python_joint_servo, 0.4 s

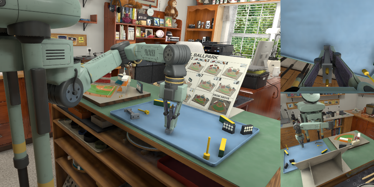R joints -20 107 76 121 68 93 -122, 504 -273 44, 0 0 -100, 31 -95 0, 11. Torso joints 608. Base. Camera -66 -699 349, 67 69 -27, 73 -68 5
arm.servo_j([-0.346, 1.866, 1.325, 2.117, 1.192, 1.618, -2.130])
arm.gripper.move(0.011)
torso.move(0.608)
base.move(0.000, 0.000, 0.000)

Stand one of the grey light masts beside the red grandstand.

arm.servo_j([-0.579, 1.832, 1.157, 2.197, 1.113, 1.734, -1.957])
arm.gripper.move(0.007)
